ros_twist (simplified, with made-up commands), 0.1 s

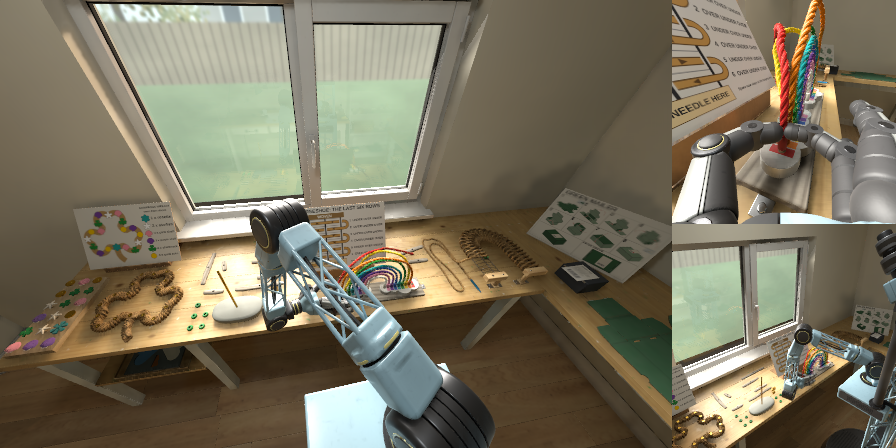R 567 75 72, 30 -95 -6, -95 -30 0, 0, tips 0 -13 157, 30 95 177, 0 10 161, -30 94 176. Base. Camera 23 188 905, 75 -14 -65, -19 -98 0

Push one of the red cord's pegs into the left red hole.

twist: {linear: {x: 0.000, y: 0.003, z: -0.026}, angular: {x: 0.00, y: 0.00, z: 0.00}}
gripper: {position: 0.000}
thumb: {thumb_x: 0.000, thumb_y: -0.020, thumb_z: 0.015}
index: {index_x: 0.000, index_y: 0.022, index_z: -0.016}
middle: {middle_x: 0.000, middle_y: 0.030, middle_z: 0.026}
ring: {ring_x: 0.000, ring_y: 0.016, ring_z: -0.004}
cmd_vel: {linear: {x: 0.000, y: 0.000}, angular: {z: 0.00}}
